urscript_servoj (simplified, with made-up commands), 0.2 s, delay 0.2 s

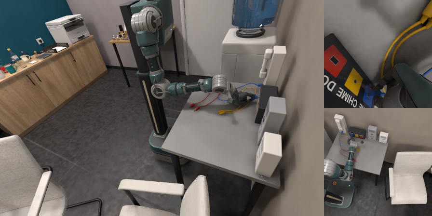R joints 4 9 0 98 34 -61 157, 587 -133 42, 90 42 -10, -15 10 -98, 0, tips 11 39 123, 16 59 126, 7 45 63, -10 43 56, -22 41 51. Torso joints 750. Base. Camera 473 -906 624, -38 67 -64, 92 36 -17
servoj([0.0761, 0.1484, -0.0043, 1.7141, 0.5987, -1.0706, 2.7384])
rq_move(255)
set_thumb([0.011, 0.039, 0.123])
set_index([0.016, 0.059, 0.126])
set_middle([0.007, 0.045, 0.063])
set_ring([-0.010, 0.043, 0.056])
set_little([-0.022, 0.041, 0.051])
set_torso([0.750])
set_base([0.000, 0.000, 0.0000])

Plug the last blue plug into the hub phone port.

servoj([0.1120, 0.1061, -0.0005, 1.6882, 0.5102, -1.0536, 2.7986])
set_thumb([0.020, 0.074, 0.104])
set_index([0.024, 0.022, 0.104])
set_little([-0.022, 0.041, 0.052])
set_base([0.000, 0.000, -0.0003])
